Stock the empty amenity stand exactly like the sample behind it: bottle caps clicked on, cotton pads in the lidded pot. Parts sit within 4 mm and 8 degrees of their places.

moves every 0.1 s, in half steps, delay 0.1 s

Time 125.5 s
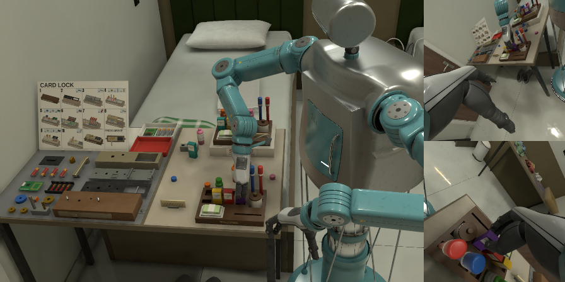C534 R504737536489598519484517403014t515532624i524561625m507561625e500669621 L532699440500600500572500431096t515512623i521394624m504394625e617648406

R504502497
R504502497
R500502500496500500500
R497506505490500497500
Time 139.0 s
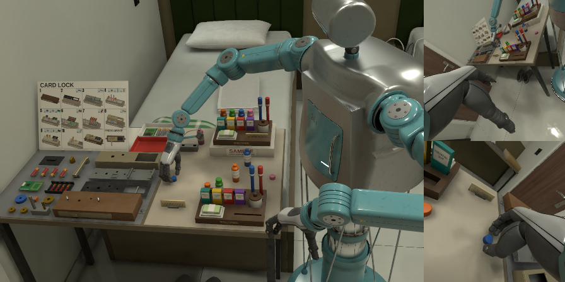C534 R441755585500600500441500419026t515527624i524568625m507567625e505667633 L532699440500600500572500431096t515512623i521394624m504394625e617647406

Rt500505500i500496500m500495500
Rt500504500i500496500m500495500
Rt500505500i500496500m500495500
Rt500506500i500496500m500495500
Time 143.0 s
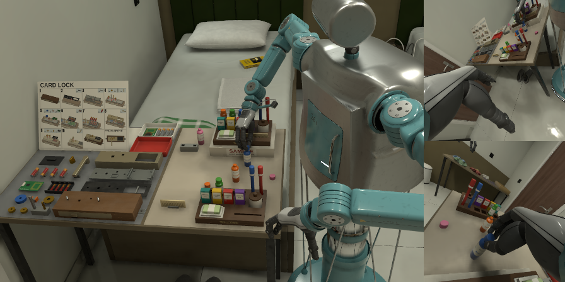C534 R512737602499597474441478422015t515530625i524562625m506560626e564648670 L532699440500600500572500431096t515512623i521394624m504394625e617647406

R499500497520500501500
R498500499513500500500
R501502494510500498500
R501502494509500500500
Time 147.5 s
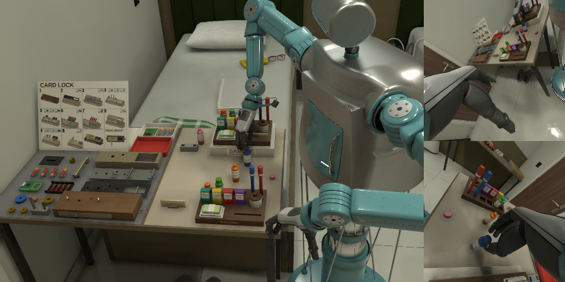C534 R513736601500600500441500419024t515528624i523566626m506566626e534629661 L532699440500600500572500431096t515512623i521394624m504394625e617647406

R500520500t500503500i500497500m500496500
R500514500t500505500i500494500m500494500
R500506500t500505500
R500502500t500504500m500494499
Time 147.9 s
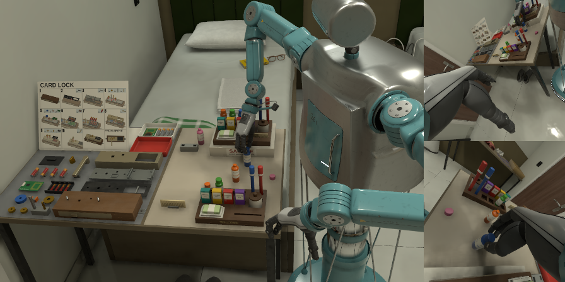C534 R513739601500600500441500419017t515530624i524563626m506562626e534632662 L532699440500600500572500431096t515512623i521394624m504394625e617647406

Rt500501499m500499499
Rt501505499i500496499m500498499
R500498500t501509497i499495498m500497498
R500492500
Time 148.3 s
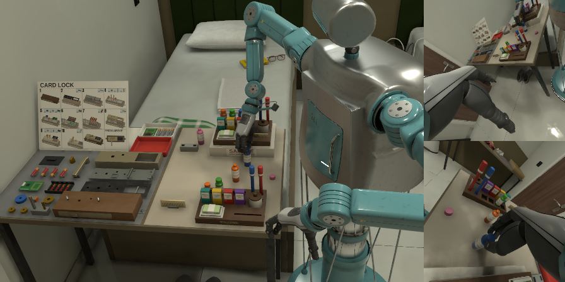C534 R513739601500600500441500419016t515530624i524562626m506561625e534632662 L532699440500600500572500431096t515512623i521394624m504394625e617647406

R500486500m500496499
R500486500i499494499
R500488500
hold
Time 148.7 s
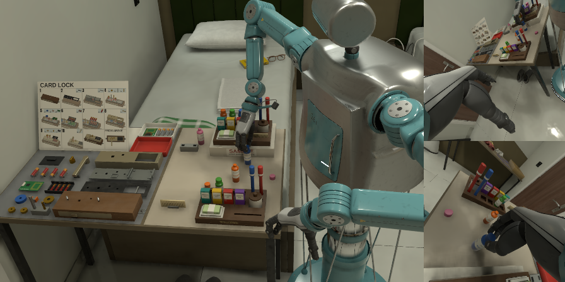C534 R513737601500600500441500419015t515531624i524562626m506560626e534629661 L532699440500600500572500431096t515512623i521394624m504394625e617647406

hold
hold
R492496498
R480490495500498500500
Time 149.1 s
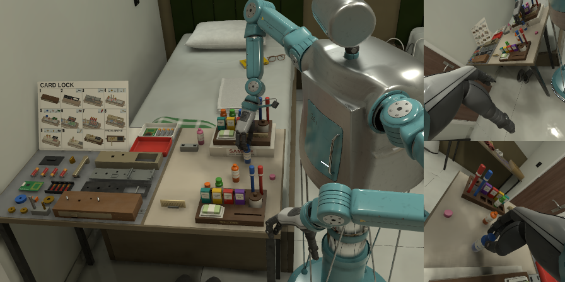C534 R512736601500600500441500419014t515531624i524562626m506560626e534628661 L532699440500600500572500431096t515512623i521394624m504394625e617647406

R467484490500492500500e480478486
R458478486501484503500e473476478
R453474481501476503500e477476480
R454472480500468504500e482484482
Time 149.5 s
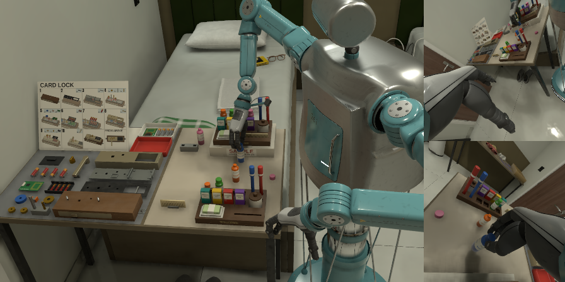C534 R504731598499600500450500413014t515531624i524562626m506560626e529624657 L532699440500600500572500431096t515512623i521394624m504394625e617647406

R458474477500464504500
R461474476500464504500t500509498i499494498m500496498
R464472473500462504500e496512503
R466472470500462504500e491514500
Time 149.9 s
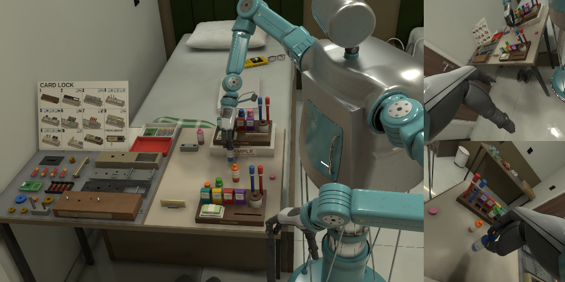C534 R495726593496600500475499403014t515531624i524561626m506560625e527624656 L532699440500600500572500431096t515512623i521394624m504394625e617647406

R469472467500462504500t501510498e485514495
R473472464497464505500e483516494
R479472461497464505500e478514489
R485472459497462505500e473510482
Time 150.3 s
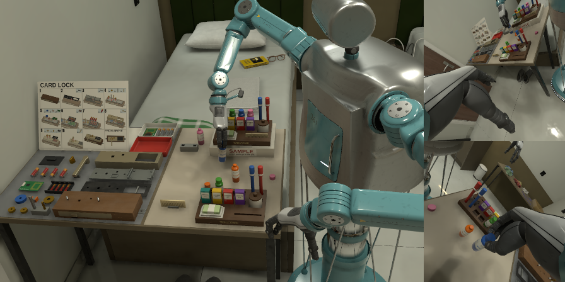C534 R489719585492600498503498400014t515531624i524561626m506560625e523627654 L532699440500600500572500431096t515512623i521394624m504394625e617647406

R488474456498462504500e470502479
R491474455498462504500
R498476454498462504500
R503480453496464504500
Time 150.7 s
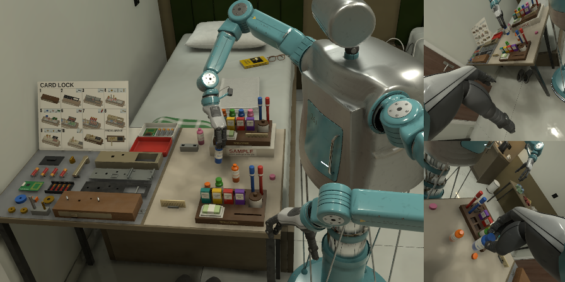C534 R488714576491599494531498405014t515531624i524561626m506560625e516627648 L532699440500600500572500431096t515512623i521394624m504394625e617647406

R509484451496464504500
R515486452496464503500
R521490448496466503500t502508498i499495498m500498499
R528498444496470503500t502507498
